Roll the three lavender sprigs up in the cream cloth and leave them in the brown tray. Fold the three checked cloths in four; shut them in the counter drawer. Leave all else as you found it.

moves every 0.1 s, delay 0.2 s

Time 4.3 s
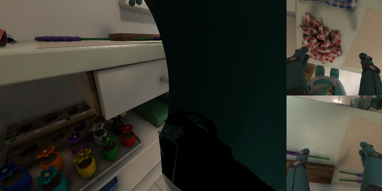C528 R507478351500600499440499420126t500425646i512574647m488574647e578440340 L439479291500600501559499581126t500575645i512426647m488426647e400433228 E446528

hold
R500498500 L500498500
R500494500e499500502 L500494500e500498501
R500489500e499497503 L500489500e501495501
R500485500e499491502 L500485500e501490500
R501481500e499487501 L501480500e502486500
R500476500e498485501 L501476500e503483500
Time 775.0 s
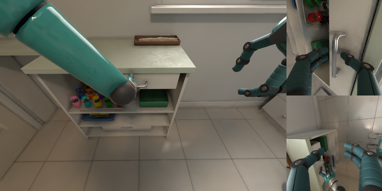C545 R561539304500594534500534406049t500466646i512533647m488533646e628464255 L487583353500557582500418557031t500525645i512477646m488476646e450488285 E500544

L500487483499500500500i500499500e498482505
L499486481e496482505
L499485480499500500500t500502500i500498500m500498500
L497484479497500500500
L493483479496500500500t500503500i500497500m500497500
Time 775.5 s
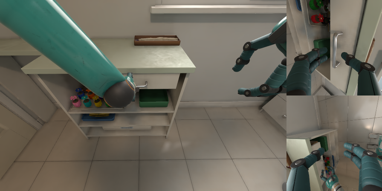C545 R561539304500594534500534406049t500466646i512533647m488533646e628464255 L487577344500558581500419558035t500527645i512474647m488474646e448481287 E500544

L489482476494500500500e480478503
L484480474492500500500t500502500i500498500m500498500e472477502
L479478473490500501500
L476478472489499501500t500502500i500498500m500498500
L474478473488499500500e466469496
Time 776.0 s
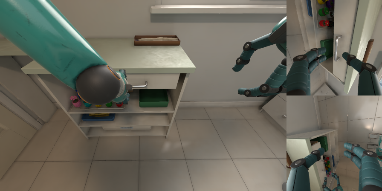C545 R561539304500594534500534406049t500466646i512533647m488533646e628464255 L481567331501567574500426567041t500530645i512471647m488471646e439469289 E500544

L474479473487500500500t500503500i500497500m500497500e457475491
L474480475488500500500i500498500m500498500e460477489
L476481478489500500500t500503500i500497500m500497500e466477487
L480485481490500500500i500498500m500498500e473481488
L484487485492500500500e477485489
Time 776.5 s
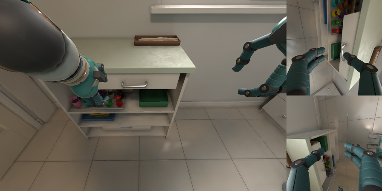C545 R561539304500594534500534406049t500466646i512533647m488533646e628464255 L467556316500581558500442581047t500533645i512469647m488469646e419453285 E500544

L490494491e485493493
L496498497e494498497
Le499499499
hold
hold
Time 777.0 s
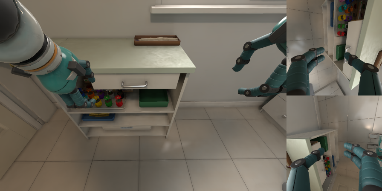C545 R561539304500594534500534406049t500466646i512533647m488533646e628464255 L461551310501586550500450586050t500534645i512467647m488467646e409447280 E500544

hold
hold
hold
hold
hold
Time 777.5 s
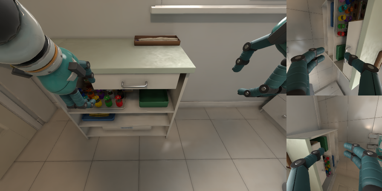C545 R561539304500594534500534406049t500466646i512533647m488533646e628464255 L461552310501586550500450586050t500534645i512467647m488467646e409447280 E500544

hold
hold
hold
hold
hold
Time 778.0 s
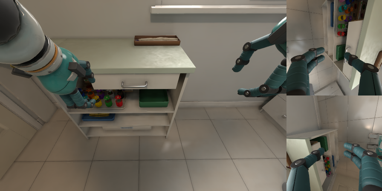C545 R561539304500594534500534406049t500466646i512533647m488533646e628464255 L461552310501586550500450586050t500534645i512467647m488467646e409447280 E500544

done
